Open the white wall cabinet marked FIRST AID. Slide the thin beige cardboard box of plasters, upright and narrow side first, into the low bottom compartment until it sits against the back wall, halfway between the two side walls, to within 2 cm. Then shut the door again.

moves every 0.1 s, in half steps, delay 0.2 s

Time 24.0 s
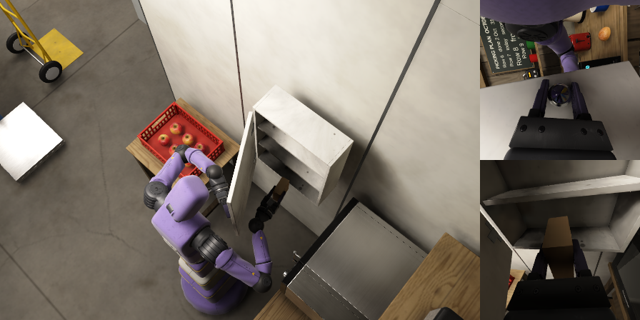C567 R522955413555508583583500445035e499960317 L471936378531527409508595531034e418948453

R498498499 L493496496
R500498507501504498500
R505500518501508498500
R512502534500512500500
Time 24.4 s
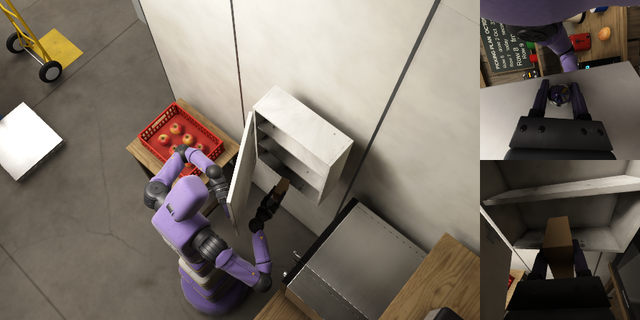C567 R523955414557507582582500443035e499961319 L471936378531527409508595531034e418948453

R519502548500514500500
R525504557501514498500e498540589
R530506560501512498500e496530588
R533508559500508500500e499516580
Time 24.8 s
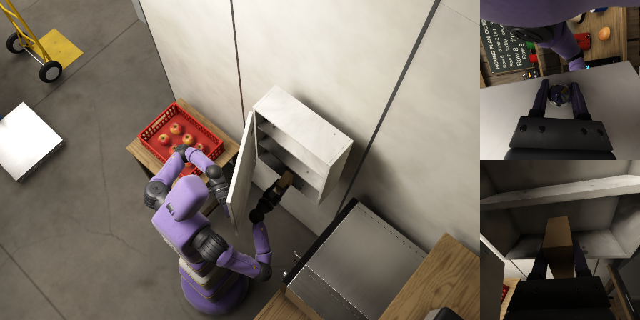C567 R528956424564507577577500436035e499969333 L471936378532528409508595532034e418948453

R534508555500504500500
R532506549500504500500
R531506541
R524506530
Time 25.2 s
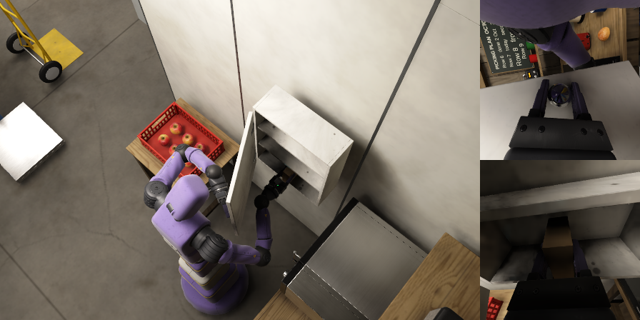C567 R537958438568507573573500432035e498971348 L471936378532528409508595532034e418948453

R518504521
R515500514
R511498509
R506498506
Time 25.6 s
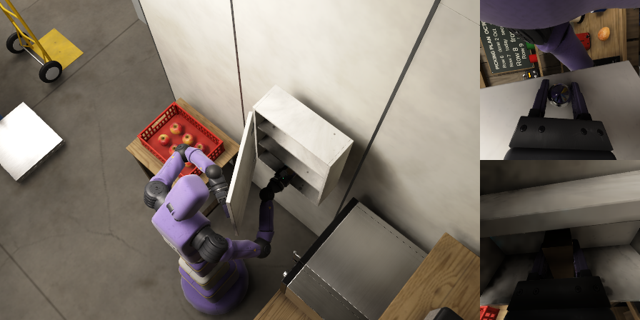C567 R541959443568507573573500432035e499970354 L471936378532528409508595532034e418948453

R503498502
hold
hold
R499498497
